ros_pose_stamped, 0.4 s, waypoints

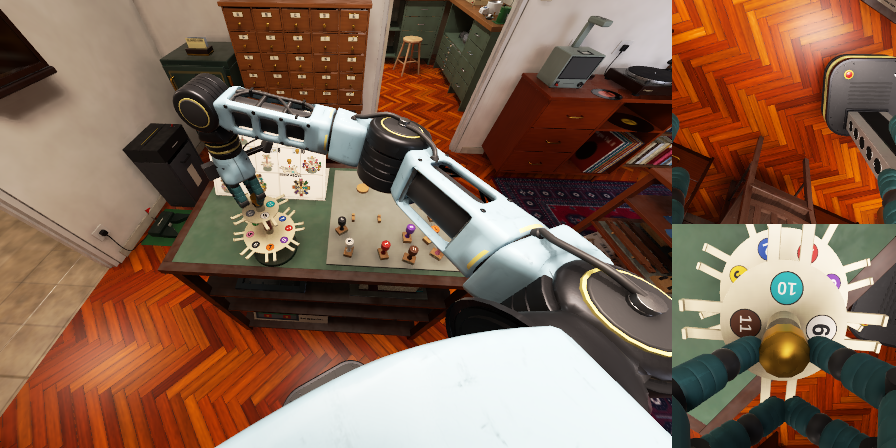R 543 -6 234, 0 0 -100, -97 -24 0, 21, tips 19 -18 130, 19 19 130, -19 6 125, -19 -5 125. L 293 450 398, 0 0 -100, 0 -100 0, 112, tips 19 66 131, 19 -66 131, -19 -66 131, -19 66 131. Base. Head -26 52. Camera 121 -31 621, 55 -27 -79, -44 -90 0
right_pose: {position: {x: 0.5430, y: -0.0058, z: 0.2339}, orientation: {x: 0.787, y: -0.617, z: 0.001, w: 0.001}}
right_gripper: {position: 0.0213}
right_thumb: {thumb_x: 0.0190, thumb_y: -0.0184, thumb_z: 0.1302}
right_index: {index_x: 0.0186, index_y: 0.0191, index_z: 0.1304}
right_middle: {middle_x: -0.0186, middle_y: 0.0058, middle_z: 0.1253}
right_ring: {ring_x: -0.0186, ring_y: -0.0053, ring_z: 0.1253}
left_pose: {position: {x: 0.2925, y: 0.4503, z: 0.3981}, orientation: {x: -1.000, y: 0.001, z: 0.002, w: 0.001}}
left_gripper: {position: 0.1117}
left_thumb: {thumb_x: 0.0186, thumb_y: 0.0661, thumb_z: 0.1310}
left_index: {index_x: 0.0186, index_y: -0.0661, index_z: 0.1310}
left_middle: {middle_x: -0.0186, middle_y: -0.0661, middle_z: 0.1310}
left_ring: {ring_x: -0.0186, ring_y: 0.0661, ring_z: 0.1310}
base: {forward: 0.0000, left: 0.0000, turn_left: 0.000}
head: {pan: -0.451, tilt: 0.916}

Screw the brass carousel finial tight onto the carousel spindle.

right_pose: {position: {x: 0.5531, y: -0.0064, z: 0.2347}, orientation: {x: 0.590, y: -0.807, z: -0.001, w: 0.002}}
right_gripper: {position: 0.0063}
right_thumb: {thumb_x: 0.0190, thumb_y: 0.0033, thumb_z: 0.1213}
right_index: {index_x: 0.0186, index_y: -0.0114, index_z: 0.1154}
right_middle: {middle_x: -0.0186, middle_y: -0.0097, middle_z: 0.1164}
right_ring: {ring_x: -0.0186, ring_y: 0.0102, ring_z: 0.1164}
left_pose: {position: {x: 0.2920, y: 0.4504, z: 0.3982}, orientation: {x: -1.000, y: 0.001, z: 0.002, w: 0.001}}
